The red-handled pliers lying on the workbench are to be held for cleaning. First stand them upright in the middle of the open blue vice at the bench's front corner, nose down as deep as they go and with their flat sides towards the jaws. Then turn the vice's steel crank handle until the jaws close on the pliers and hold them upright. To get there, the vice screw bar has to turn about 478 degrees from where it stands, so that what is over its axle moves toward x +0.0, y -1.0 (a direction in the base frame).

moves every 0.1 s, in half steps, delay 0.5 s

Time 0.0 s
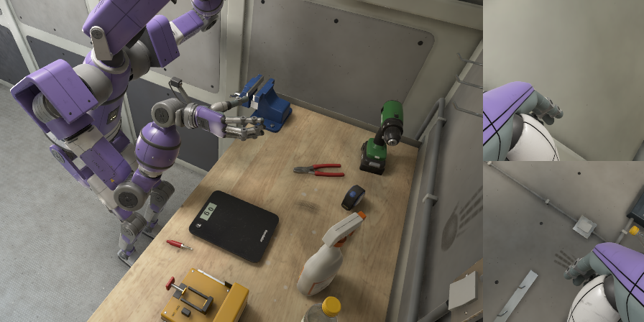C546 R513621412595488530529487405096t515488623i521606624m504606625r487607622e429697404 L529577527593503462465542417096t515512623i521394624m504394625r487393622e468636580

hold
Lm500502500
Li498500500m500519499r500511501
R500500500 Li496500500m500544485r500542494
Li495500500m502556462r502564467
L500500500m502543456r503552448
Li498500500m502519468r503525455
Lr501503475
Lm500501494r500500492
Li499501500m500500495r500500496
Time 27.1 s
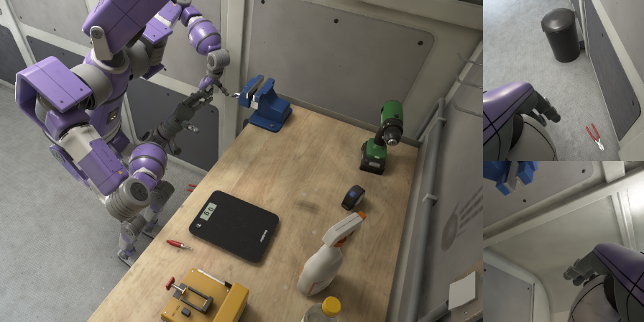C546 R475661455563442448529456585096t515487623i521605625m504606625r487607622e432684387 L480720559537592511589468469066t515508624i515398625m506456574r490460566e444631590

R485508492488524481500e478522504 L457594532503548522500
R488508493492518486500e473522502 L458600534503550522500
R494504495496510493500e482514501 L464602534502546520500
L466606533502542520500
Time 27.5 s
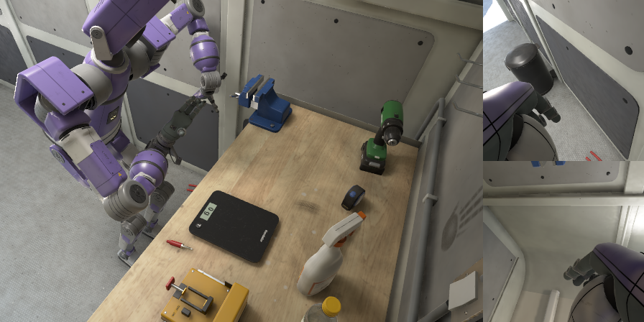C546 R467663451531422445546461580096t515487623i521605625m504606625r487607622e429688389 L469743565523597504573486433066t515508624i515398625m506456574r490460566e457636586

L473600527500532515500
L479592519501524510500
L485574513500516506500
L492552507499510504500
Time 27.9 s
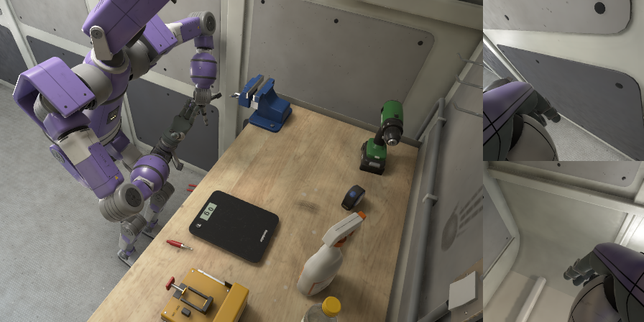C546 R464664450517417447552461576096t515487623i521605625m504606625r487607622e425692389 L461763571509600501549496413066t515508624i515398625m506456574r490460566e469649579

L495528504
hold
hold
hold
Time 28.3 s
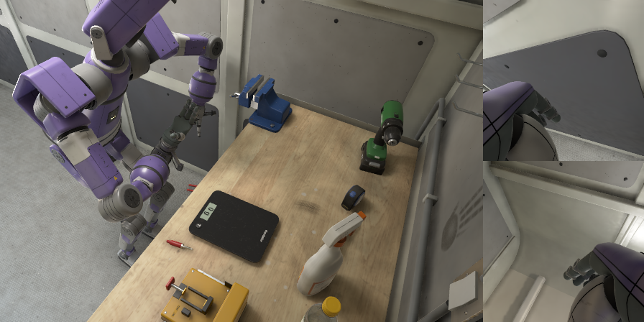C546 R464664450517417447552461576096t515487623i521605625m504606625r487607622e425692389 L456784576500600500530500405066t515508624i515398625m506456574r490460566e474666570

hold
hold
R500506500e487514500 L500504500
R500514500e473536500 L498514501e495514504
R500524500e465552500 L498524501e492526507
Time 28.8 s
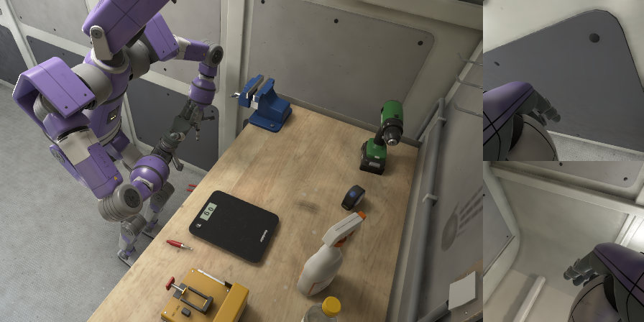C546 R464664450517417447552461576096t515487623i521605625m504606625r487607622e425692389 L455786576500600500529500404066t515508624i515398625m506456574r490460566e474669568

R500532500e467558502 L499530502e493532506
R500540500e470562503 L499538502e495540504
R500548500501500502500e470564505 L500548500e496548501
R500558500e469566507 L500556500501500502500e495556497
R500552500e476558505 L501550498e498550499
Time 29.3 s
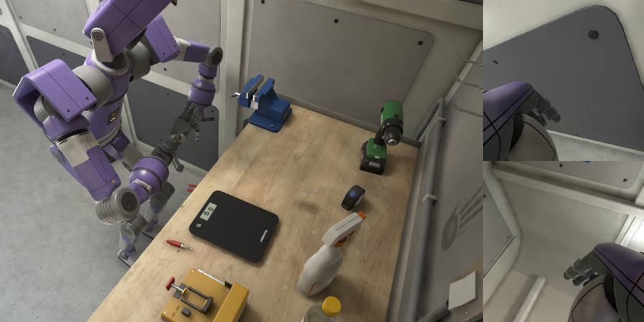C546 R464667450517417446552461576096t515487623i521605625m504606625r487607622e420699390 L455789576500600500529500404066t515508624i515398625m506456574r490460566e473672569

R500544500e484552503 L500542500e498544501
R500540500e486550502 L500540500e498542501
R500540500e487548504 L498540501e498542501
R500540500e489548503 L500540500e500542500
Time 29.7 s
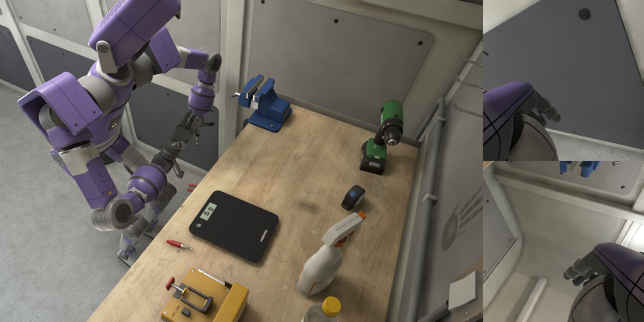C546 R464678450518418446552461576096t515487623i521605625m504606625r487607622e414713391 L455799576499600500529500404066t515508624i515398625m506456574r490460566e472682569

R500542500e490548503 L502542499e500542500
R500542500e490550503 L502542499e500542500
R502540499e492548500 L500538500e502540501
R502542499e492550502 L498540501e502542499
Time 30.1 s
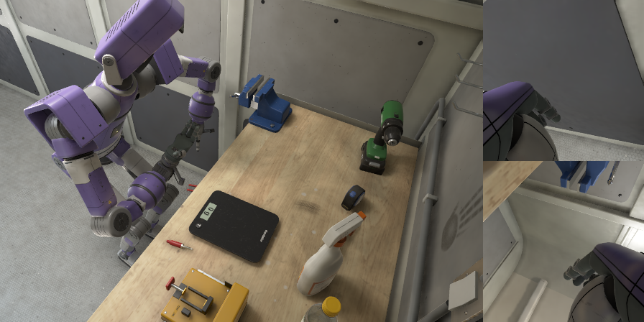C546 R464687450518418446552461576096t515487623i521605625m504606625r487607622e410723392 L454808576499600500529501404066t515508624i515398625m506456574r490460566e472691569

R500544500e490550503 L500544500e500544500
R500542500e492550502 L500544500e500544500
R500538500e494548500 L502538499e502540501
R500540500e494550500 L500540500e502542501
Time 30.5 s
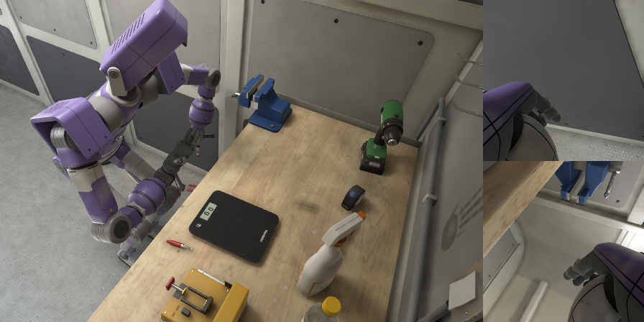C546 R464696450518418446552461576096t515487623i521605625m504606625r487607622e409734393 L455817576499600500529501404066t515508624i515398625m506456574r490460566e472700569

R500542500e494552500 L500542500e502544501
R500544500e492552502 L500544500e504544499
R500542500e492550502 L500542500e504544499
R500542500e494552502 L502542499e502544499
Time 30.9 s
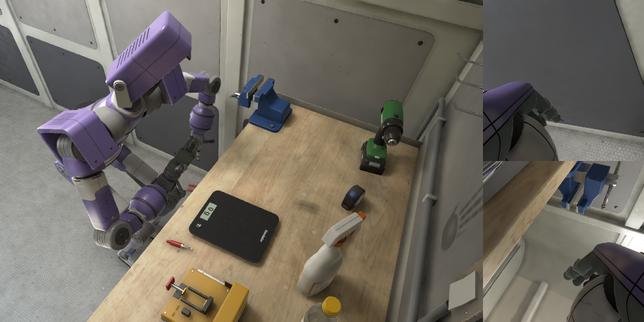C546 R465705450518418446552461576096t515487623i521605625m504606625r487607622e407744393 L455826576499600500529500404066t515508624i515398625m506456574r490460566e473709569

R500538500e496550499 L502538499e502540501
R500538500e494550502 L500538500e502540501
R500540500e492552502 L500542500e502542501
R500536500e492550502 L502536499499500498500e503538503
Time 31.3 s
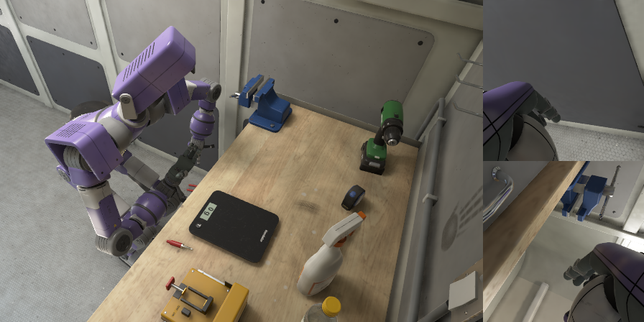C546 R465714450518418446552462576096t515487623i521605625m504606625r487607622e405756394 L455835576499600500529500404066t515508624i515398625m506456574r490460566e473718569

R498530501499500498500e494550502 L502530499e506534505
R498520501e494542502 L502520499e504524505
Re492524502 L500510500e499512504
hold
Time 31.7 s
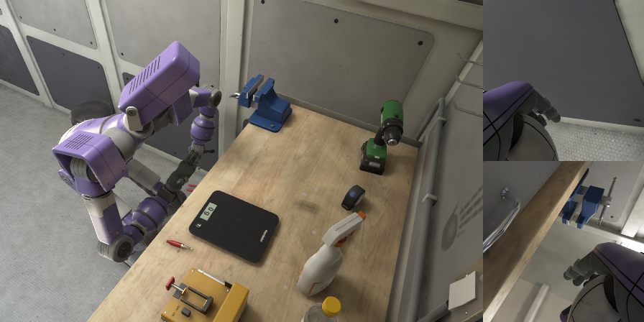C546 R465722450518418446552461576096t515487623i521605625m504606625r487607622e404767394 L455844576499600500529500404066t515508624i515398625m506456574r490460566e474727570

L500502500
hold
hold
hold
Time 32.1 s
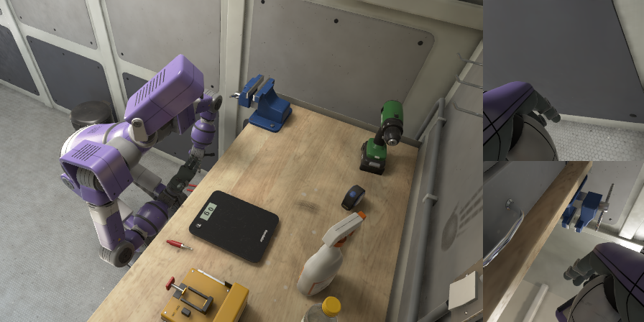C546 R464727450517417446552461576096t515487623i521605625m504606625r487607622e403775395 L455848576500600500529500404066t515508624i515398625m506456574r490460566e475732571

R500508500 L500508500
R502524499e499520498 L498522501e501522498
R502538499e501540498 L498536501e506538498
R502542499e503550497 L500542500e508544498
R500534500e503546497 L502534499e510538499
R498522501e501532498 L500522500e506524500
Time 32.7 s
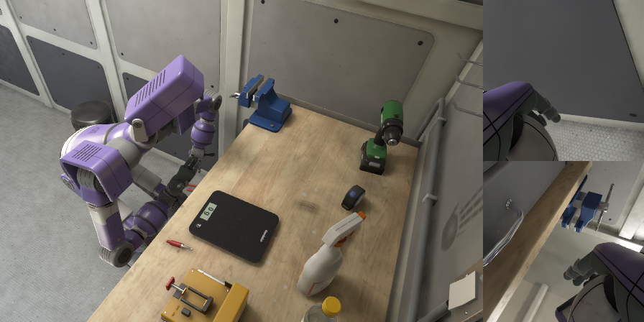C546 R464727450517417446552461576096t515487623i521605625m504606625r487607622e403775395 L455848576500600500529500404066t515508624i515398625m506456574r490460566e474732570

R498506501 L502508499
hold
hold
hold
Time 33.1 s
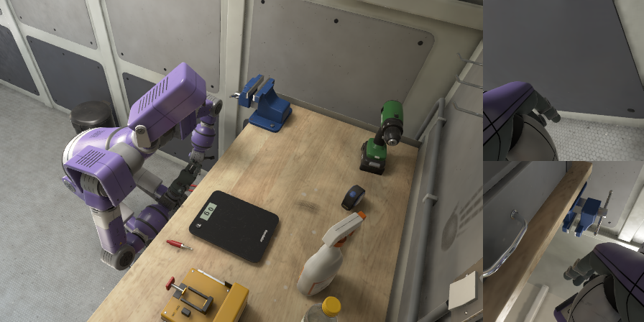C546 R465735450518417446552461576096t515487623i521605625m504606625r487607622e403784395 L455856576500600500529500404066t515508624i515398625m506456574r490460566e476741570

hold
R500500500 L500504500
Re501510498 L498512501e502512499
Re503522497 L498520501e504520499
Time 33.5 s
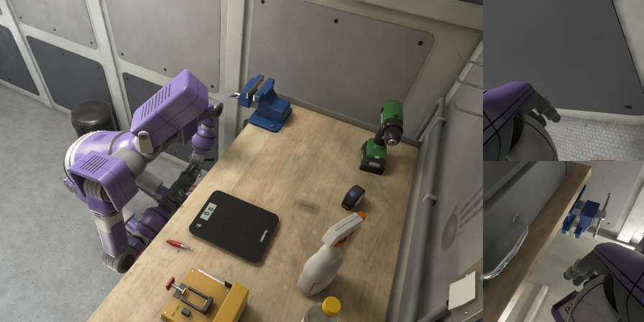C546 R464736450517417446552461576096t515487623i521605625m504606625r487607622e403786394 L455858576500600500529500404066t515508624i515398625m506456574r490460566e476742570

Re504526499 L500522500e506524498
R500500500e504520499 L502518499e504520499
Re502510499 L502510499
L500504500
hold
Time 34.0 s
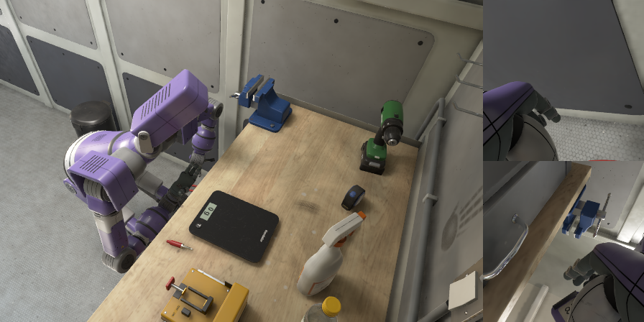C546 R464736450518417446552461576096t515487623i521605625m504606625r487607622e404788394 L455860576500600500529500404066t515508624i515398625m506456574r490460566e476744570

hold
R492498481
R483494457
R474490435
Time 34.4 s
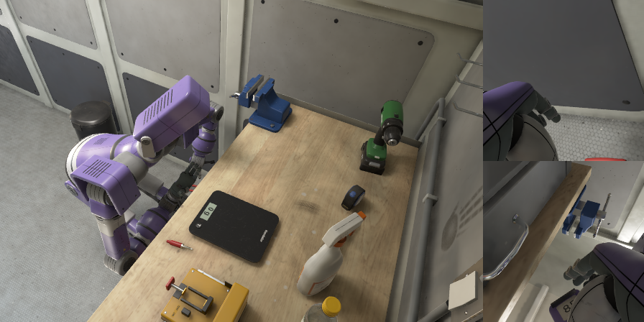C546 R464736450517417446552461576096t515487623i521605625m504606625r487607622e404791394 L455863576500600500529500404066t515508624i515398625m506456574r490460566e477747570

R470486419
R465484412
R465484410
R465486410500500500500
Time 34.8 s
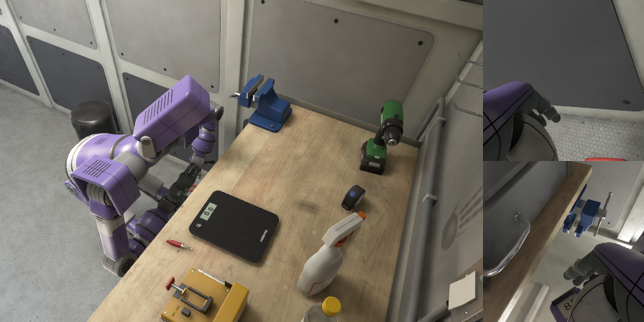C546 R462735446518417446552461576096t515487623i521605625m504606625r487607622e402789390 L455863576500600500529500404066t515508624i515398625m506456574r490460566e477747570

R466486414
R475490437
R483494457
R494498479
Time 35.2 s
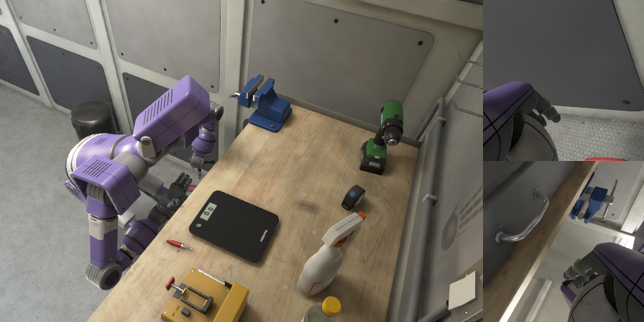C546 R455732428518417447552462577096t515487623i521605625m504606625r487607622e392779374 L455863576500600500529500404066t515508624i515398625m506456574r490460566e477747570

R498500492
hold
hold
hold
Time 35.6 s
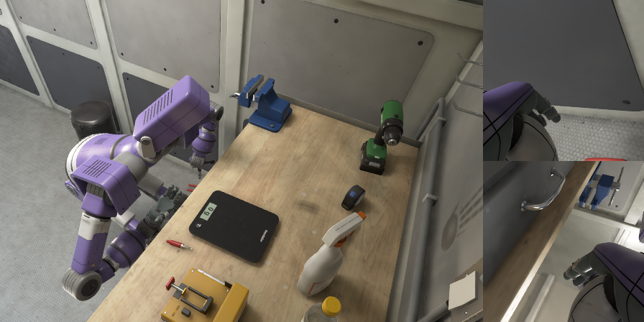C546 R450730414518417447551462577096t515487623i521605625m504606625r487607622e384767362 L455863576500600500529500404066t515508624i515398625m506456574r490460566e477747570

R502510499e484518511 L500510500e495510504
R502528499e468542524 L500526500e491526505
R502540499e461554530 L500540500e492540502
R500542500e465550529 L500542500e492540500
R498536501e470542526 L500538500e492536500
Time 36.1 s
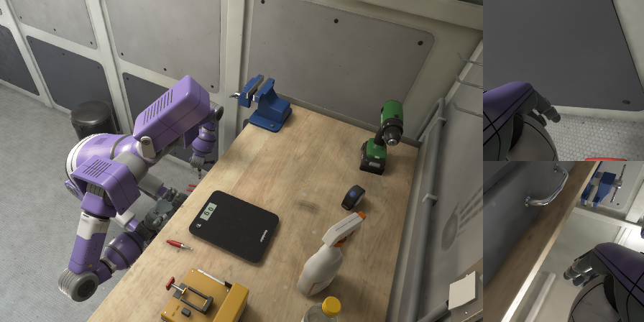C546 R449730413518417447552462577096t515487623i521605625m504606625r487607622e383766361 L455863576500600500529500404066t515508624i515398625m506456574r490460566e477747570

R499524502e476528524 L500524500e490524501
R498510501e482514518 L500510500e492508500
hold
hold
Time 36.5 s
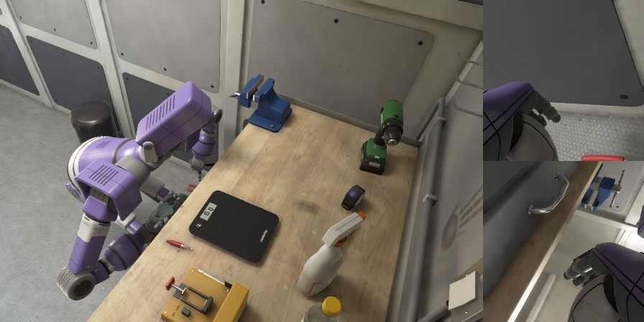C546 R450737412518417447552462577096t515487623i521605625m504606625r487607622e376776367 L455870576500600500529500404066t515508624i515398625m506456574r490460566e475754570

hold
Lt505508498i503494498m500502501r499500502
Lt505509497m500499503r499500503
Lt505509497i503494498m499499503r499500503
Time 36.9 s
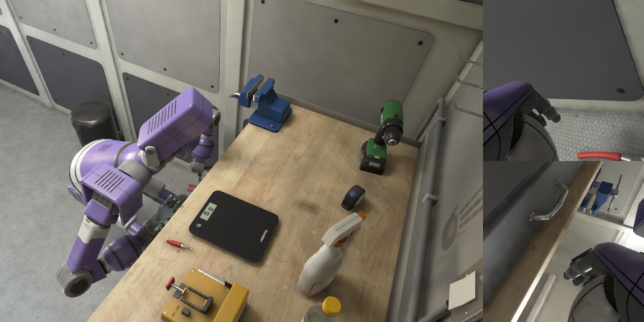C546 R449740413518417447551462577096t515487623i521605625m504606625r487607622e372779370 L455873576500600500529500404066t515508624i515398625m506456574r490460566e474757570

Lt505507497i504494498m499499503r499500503
Lt503504499i504494498m499499503r499500503
Li504494498m500499503r499499503
Lt503501499i502494497m500499503r499499503
Lt505501499m500499503r500499503
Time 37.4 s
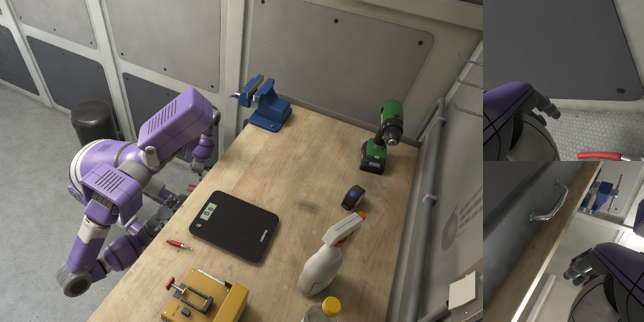C546 R449740413518417447552462577096t515487623i521605625m504606625r487607622e372779370 L455873576500600500529500404078t520517621i518392623m506456576r489460568e474757570

Lt503500500m500499503r500499503
Lm500499503r500499503
Lt501500500i500497499m500498503r500499503
Lt504501500m500498503r500499503
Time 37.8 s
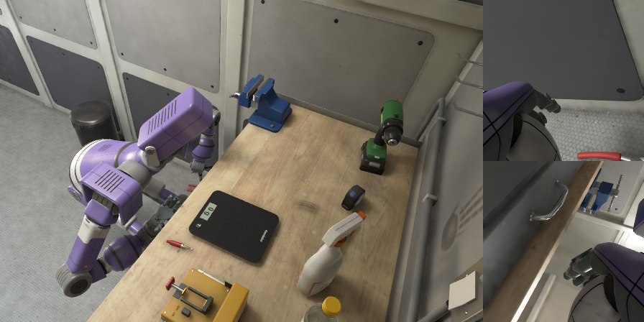C546 R449740413518417447552462577096t515487623i521605625m504606625r487607622e372779370 L455873576500600500529500404086t523521620i522384620m505455580r488459572e474757570

Lt505501499m500499503r500499503
Lt514490502i501495497m500498508r500499503
Lt542457496i502490494m500482528r501498515
Lt550420478i503482487m499437537r500464539
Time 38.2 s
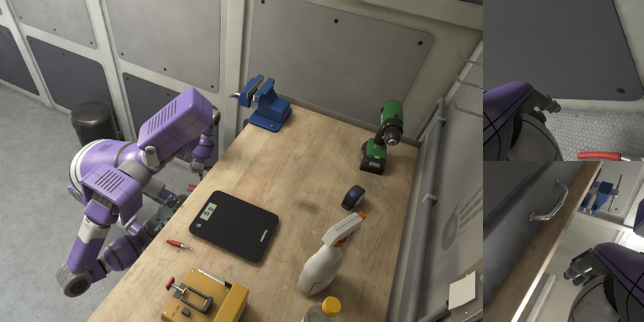C546 R449740413518417447552462577096t515487623i521605625m504606625r487607622e372779370 L455873576500600500529500404088t527521620i522384620m505453584r488458576e474757570

Lt526398459i503482485m499411519r497423534
Lt491414459i503482482m500417491r494405504
Lt477448472i502490489r495431481
Lt480479489r497469480
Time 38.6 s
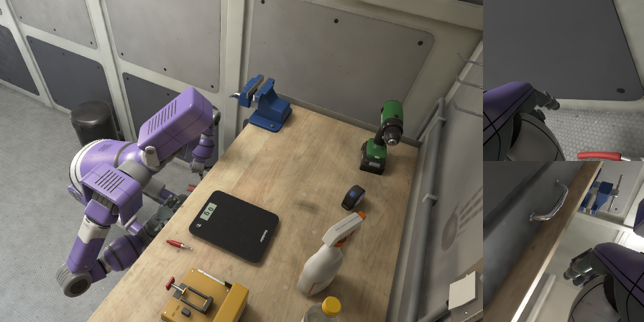C546 R449740413518417447552462577096t515487623i521605625m504606625r487607622e372779370 L455873576500600500529500404081t545510621i523379617m505450596r488457582e474757570

Lt490492496m500492493r499491492
Lt511508503i499500500m499505505r501505504
Lt512508503i498504504m499505505r501504505
Lt512507501i498504504m499505505r501505505
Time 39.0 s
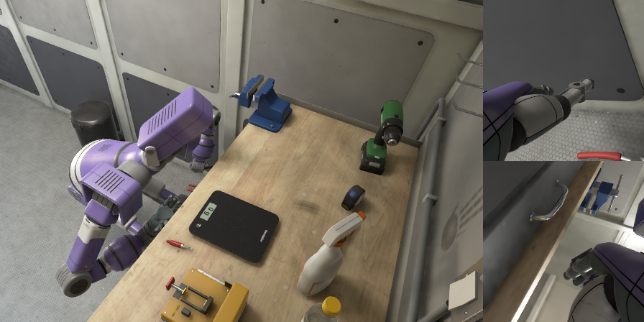C546 R449740413518417447552462577096t515487623i521605625m504606625r487607622e372779370 L455873576500600500529500404032t568404578i526360601m505355610r484364606e474757570

Lt511507498i499504504m500505504r501505504
Lt510506498m500505504r501504504
Lt511508498r501505504
Lt512509498m500504503r501505504
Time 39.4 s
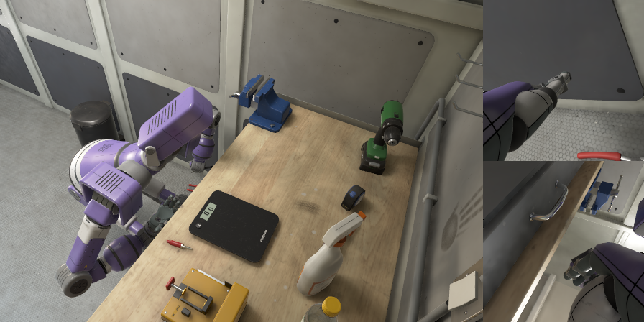C546 R449740413518417447552462577096t515487623i521605625m504606625r487607622e372779370 L455873576500600500529500404031t568404577i526361603m504354610r483361603e474757570

Lt511509498r500502501
Lt511510498i500501500m500503502r500502501
Lt510510498r500502501
Lt508508498i500502501
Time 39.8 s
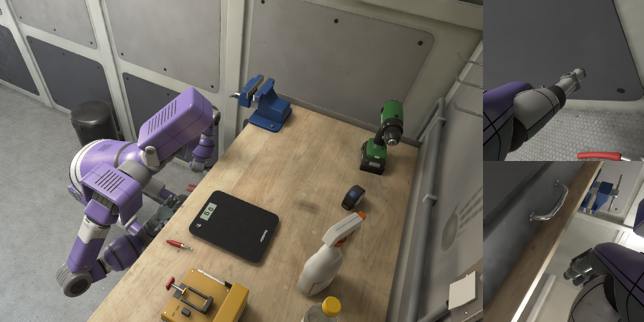C546 R449740413518417447552462577096t515487623i521605625m504606625r487607622e372779370 L455873576500600500529500404034t580411575i525366607m504359614r484365608e474757570

Lt507509497i500502502m500501501r500502502
Lt507509497m500501501
Lt505506498i499502502m500502501r501505503
Lt502502500i499502502m500504502r501505504
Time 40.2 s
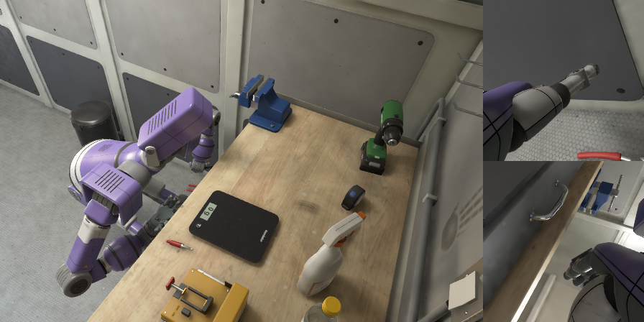C546 R449740413518417447552462577096t515487623i521605625m504606625r487607622e372779370 L455873576500600500529500404043t593423572i524367608m504363616r485369610e474757570

Lt503504499i499502502r501506503
Lt505507498m500504502r501506503
Lt506509497i499504503m500504502r500503502
Lt506510497i499505504r500504502
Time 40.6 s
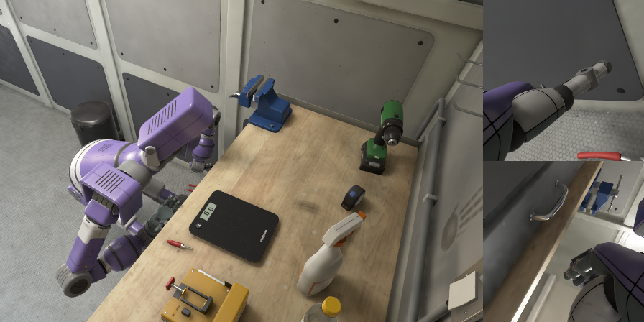C546 R449740413518417447552462577096t515487623i521605625m504606625r487607622e372779370 L455873576500600500529500404051t602433569i524369609m504364617r485371612e474757570

Lt505509497i500505504m500503501
Lt505509496i500505504r500501500
Lt505510496i500505503m500502501r500501500
Lt505511496i499505503m500502501r500502500
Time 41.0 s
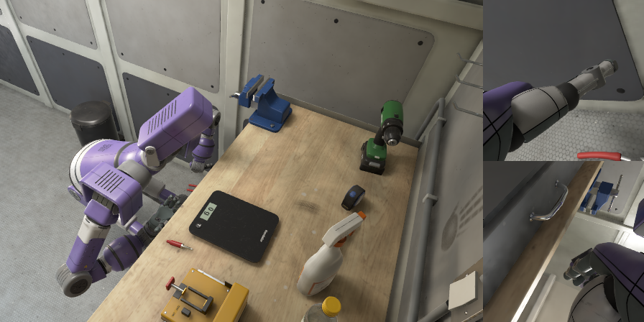C546 R449740413518417447552462577096t515487623i521605625m504606625r487607622e372779370 L455873576500600500529500404054t606439567i523371612m504369620r486379616e474757570

Lt505511496m500502501
Lt504511495
Lt504510495m500501500
L500502500t502508496m500501500
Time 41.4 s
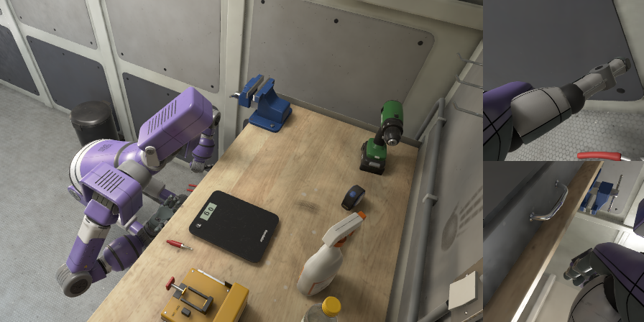C546 R449740413518417447552462577096t515487623i521605625m504606625r487607622e372779370 L455873576500600500529500404059t613450563i523379617m504372621r486381617e474757570

L501510502498506499500t502508497m500501500
L501520502493514498500t503512495m500502500
L501532504487522500500t503513494
L501540504485528500500t502513494m500502500
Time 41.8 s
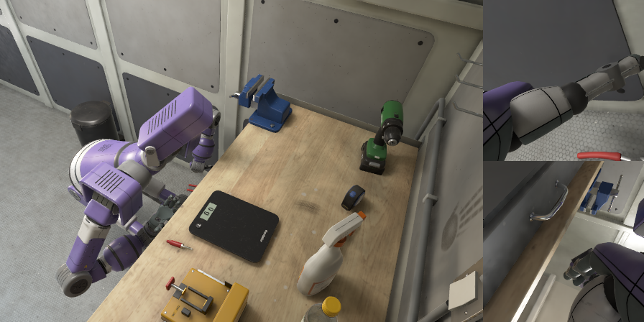C546 R449740413518417447552462577096t515487623i521605625m504606625r487607622e372779370 L455873576500600500529500404070t618463558i522382619m504374622r486383618e474757570

L502542506485528498500t501510495m500502500
L499544504483528499500t501511495
L500548506483530499500t500509496
L502552506485530498500t500506497
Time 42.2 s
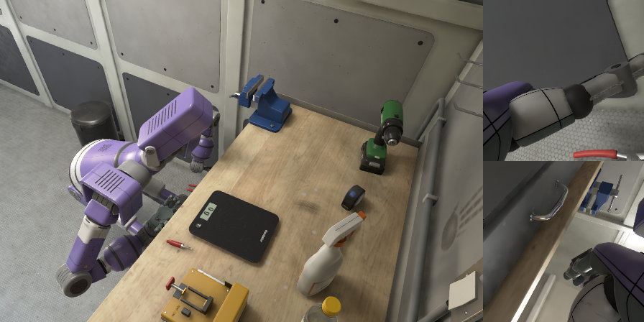C546 R449740413518417447552462577096t515487623i521605625m504606625r487607622e372779370 L456879577500600493518494402083t621477551i522382619m504376622r486383618e472759570

L501560504487526498500
L501568504487522500500t500501499
L501568502492514500500t500500499
L501562502
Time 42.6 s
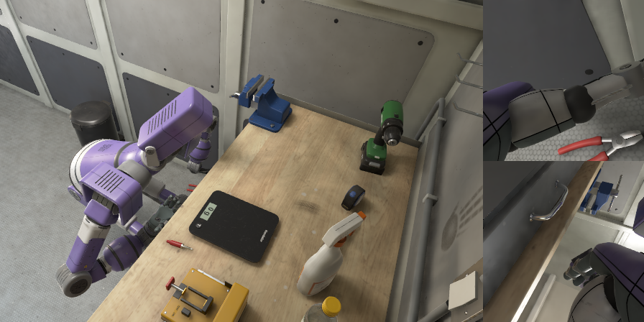C546 R449740413518417447552462577096t515487623i521605625m504606625r487607622e372779370 L456887577498599483499483401093t622488546i522382619m504378622r486383618e468765568

L500550500t500499499e480552454
L500536500t501499499e486540460
L500520500e493522475
hold
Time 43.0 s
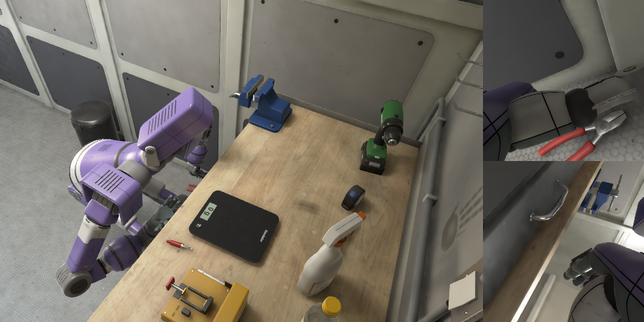C546 R449740413518417447552462577096t515487623i521605625m504606625r487607622e372779370 L456901578495597474483474405095t622490545i522382619m504378622r486383618e461776562

Lt500502501
hold
L500502500
L502512499t500500501
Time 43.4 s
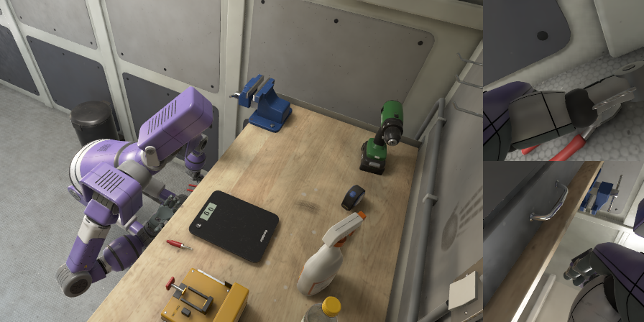C546 R449740413518417447552462577096t515487623i521605625m504606625r487607622e372779370 L456909578495597474483474405094t622489543i522382619m504378622r486383618e458784554

L501522498
L501524496
L501520496
L501512498
L501506498
